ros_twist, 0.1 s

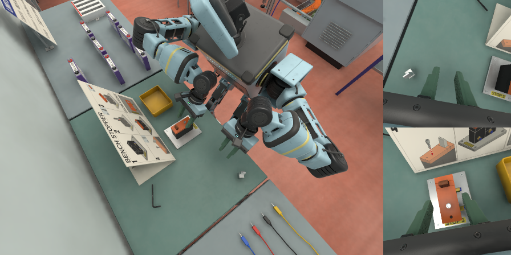R 458 54 114, 51 -6 -86, -13 -99 -1, 54. L 450 283 172, 46 -1 -89, -2 -100 1, 28. Base. Camera 671 345 810, -28 -31 -91, -73 68 -1

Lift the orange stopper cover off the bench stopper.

right_twist: {linear: {x: 0.040, y: -0.006, z: -0.061}, angular: {x: 0.00, y: 0.00, z: 0.00}}
right_gripper: {position: 0.054}
left_twist: {linear: {x: 0.000, y: 0.000, z: 0.000}, angular: {x: 0.00, y: 0.00, z: 0.00}}
left_gripper: {position: 0.028}
cmd_vel: {linear: {x: 0.000, y: 0.000}, angular: {z: 0.00}}
